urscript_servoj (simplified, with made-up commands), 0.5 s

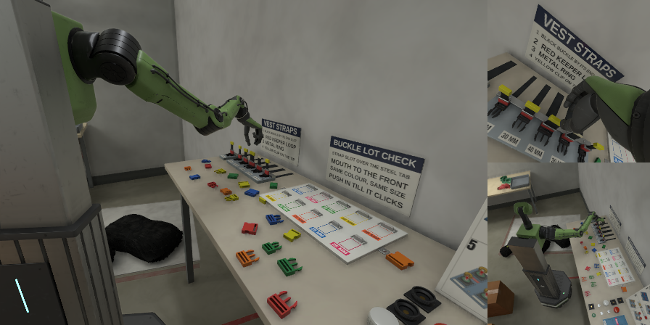R joints 41 37 56 -77 47, 582 -581 147, -1 -1 -100, 38 -93 1, 24, tips 15 27 125, 23 66 125, 6 66 125, -10 41 66. Torso joints 750. Base. Camera -595 -416 439, 94 -10 -32, -10 -100 1
servoj([0.7177, 0.6524, 0.9740, -1.3395, 0.8280])
rq_move(191)
set_thumb([0.015, 0.027, 0.125])
set_index([0.023, 0.066, 0.125])
set_middle([0.006, 0.066, 0.125])
set_ring([-0.010, 0.041, 0.066])
set_torso([0.750])
set_base([0.000, 0.000, 0.0000])

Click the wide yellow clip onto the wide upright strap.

servoj([0.7021, 0.6364, 0.9039, -1.2553, 0.8481])
set_index([0.023, 0.067, 0.125])
set_base([0.000, 0.000, -0.0002])
